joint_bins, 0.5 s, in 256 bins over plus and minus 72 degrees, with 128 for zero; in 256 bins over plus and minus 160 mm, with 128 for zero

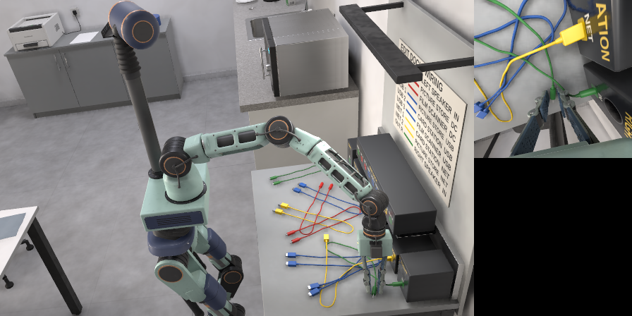R joints 3 75 -44 61 34 52 60, 607 -333 24, -4 -27 -96, 99 -14 0, 21. Torso joints 397. Base. Camera 313 -1231 1160, -6 83 -55, 99 -2 -13

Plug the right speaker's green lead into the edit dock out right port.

128 128 128 128 128 128 128 1 128 128 128 128
